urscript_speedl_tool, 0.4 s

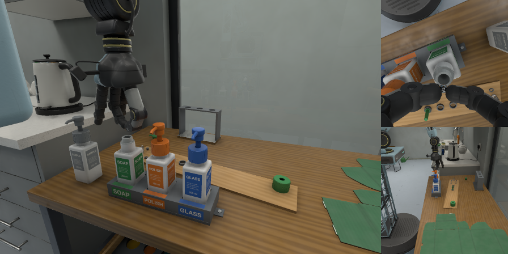R -159 155 451, 0 100 1, -71 0 71, 4, tips 0 -16 158, 30 111 169, 0 12 160, -30 101 174. Base. Camera 339, 0 32 95, 100 0 0

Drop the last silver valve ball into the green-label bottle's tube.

speedl(in_tool([0.007, 0.001, 0.023, 0.01, 0.00, 0.02]), a=5)
rq_move(255)
set_thumb([0.000, 0.000, 0.000])
set_index([0.000, 0.000, 0.000])
set_middle([0.000, 0.000, 0.000])
set_ring([0.000, 0.000, 0.000])
set_base([0.000, 0.000, 0.000])
